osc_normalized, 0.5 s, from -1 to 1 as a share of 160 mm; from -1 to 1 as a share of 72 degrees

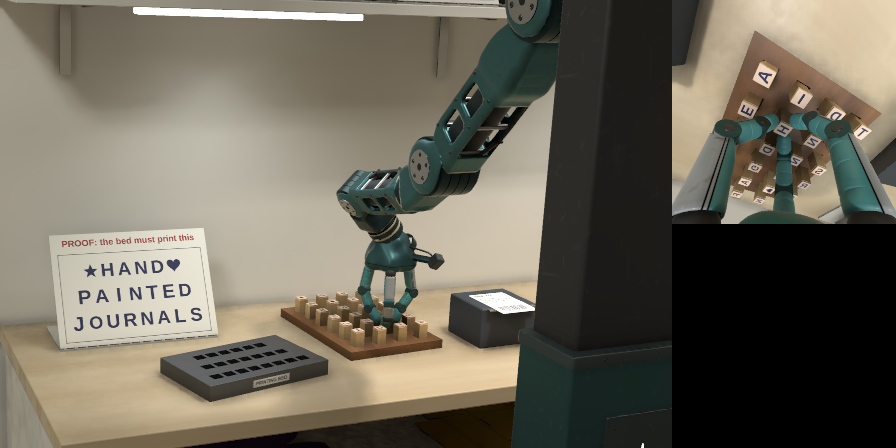R 560 -40 45, 0 0 -100, -7 100 0, 17, tips 0 -16 152, 14 8 152, -15 9 152. Base. Camera -1148 891 649, 88 -42 -22, -42 -90 5

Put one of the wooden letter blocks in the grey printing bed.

[-0.009, 0.065, 0.248, -0.004, -0.002, 0.052, 0.97, 0.000, 0.000, 0.000, 0.000, 0.000, 0.000, 0.000, 0.000, 0.000, 0.000, 0.000, 0.000]
